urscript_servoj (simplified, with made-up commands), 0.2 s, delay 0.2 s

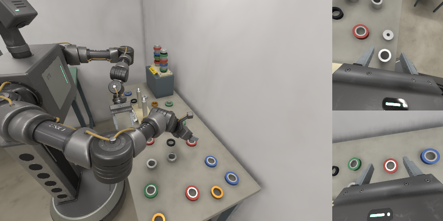R joints 86 38 -98 91 -38 -27 -66, 715 -220 82, 68 21 -70, 29 -96 0, 82. L joints 84 14 -97 122 -44 -24 -77, 388 -90 82, 8 -66 -75, -99 -13 1, 72. Torso joints 697. Base. Camera 457 -729 667, 19 76 -62, 97 -23 1
right: servoj([1.4929, 0.6690, -1.7170, 1.5924, -0.6656, -0.4795, -1.1524])
right: rq_move(65)
left: servoj([1.4614, 0.2450, -1.7006, 2.1313, -0.7731, -0.4179, -1.3404])
left: rq_move(88)
set_torso([0.697])
set_base([0.000, 0.000, 0.0000])

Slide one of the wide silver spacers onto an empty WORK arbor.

right: servoj([1.4695, 0.6179, -1.7161, 1.5168, -0.6691, -0.4999, -1.1216])
left: servoj([1.3862, 0.2497, -1.7114, 2.1395, -0.7198, -0.5651, -1.3409])
